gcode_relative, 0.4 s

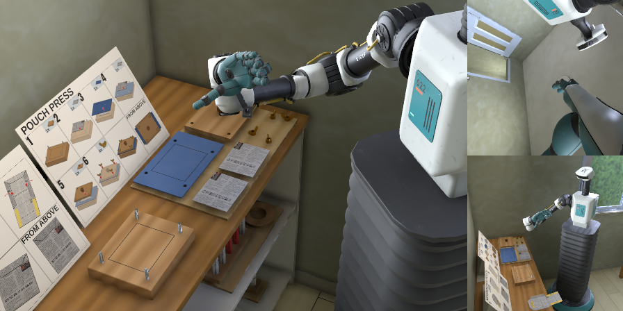R 382 -199 1258, 69 71 15, -65 51 55, 96, tips 15 -36 106, 21 130 107, 4 130 108, -13 131 104, -31 124 85. Base. Camera 699 841 2001, -23 -74 -63, -95 31 -1

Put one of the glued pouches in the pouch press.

G91 G1 X37.2 Y-39.8 Z-113.0 A27.7 B43.0 C3.2 S96.0
